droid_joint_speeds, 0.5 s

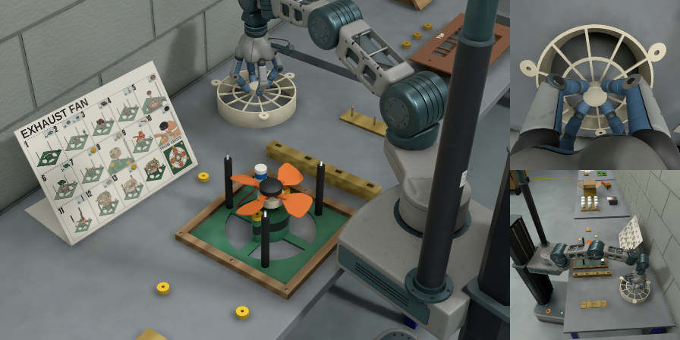R joints 32 -28 65 41 1 75 -69, 737 -122 865, 0 0 -100, 42 91 0, 34, tips 0 -27 156, 27 0 156, 0 26 156, -26 0 156. Torso joints 577. Base. Camera -609 1089 2024, 58 -52 -63, -67 -74 0

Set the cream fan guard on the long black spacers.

[0.21, -0.34, -0.33, 0.39, -0.01, -0.07, 0.17, 0.88, 0.000, -0.001, 0.002, 0.000, 0.000, 0.000, 0.000, 0.000, 0.000, 0.000, 0.000, 0.000, 0.000, 0.000, 0.000, 0.000]
